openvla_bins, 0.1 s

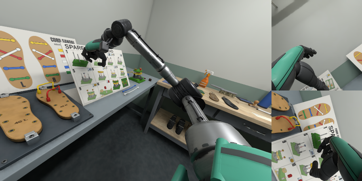R -200 -131 449, -27 55 79, -93 -35 -7, 15, tips 17 26 106, 17 68 108, 6 43 74, -10 40 66, -21 39 59. L -364 -185 -112, -66 23 71, 28 96 -5, 96, tips 15 12 123, 21 -106 124, 4 -106 125, -13 -107 122, -28 -104 102. Base. Head -46 13. Camera 323, 22 -87 -43

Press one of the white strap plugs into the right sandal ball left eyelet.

134 131 135 119 130 130 40 128 128 128 128 128 128 128 128 128 128 128 128 128 128 128 128 128 128 128 128 128 255 128 128 128 128 128 128 128 128 128 128 128 128 128 128 128 128 128 128 128 128
